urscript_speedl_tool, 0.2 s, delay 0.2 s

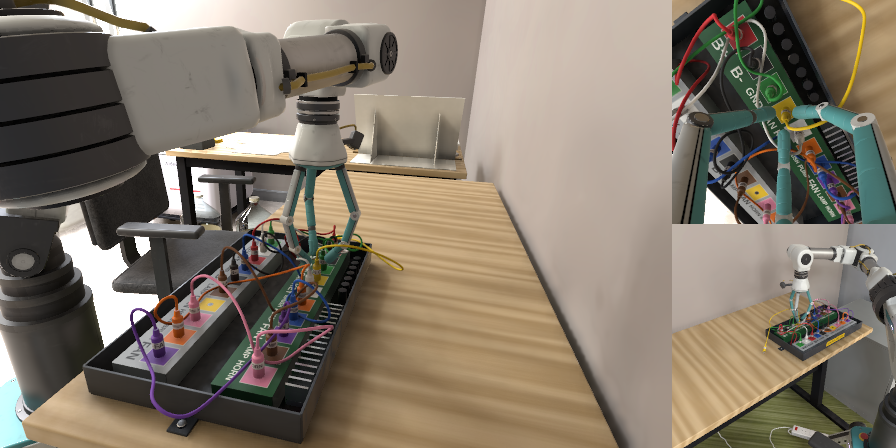R -24 269 566, 0 100 0, 27 0 -96, 24, tips 0 -17 200, 16 9 199, -16 9 200. Base. Camera 346, 1 36 93, 100 -2 0

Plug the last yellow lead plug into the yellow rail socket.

speedl(in_tool([0.064, -0.182, -0.064, 0.70, 0.10, 0.17]), a=5)
rq_move(222)
set_thumb([0.000, 0.000, 0.000])
set_index([0.000, 0.000, 0.000])
set_middle([0.009, -0.005, -0.001])
set_base([0.000, 0.000, 0.00])
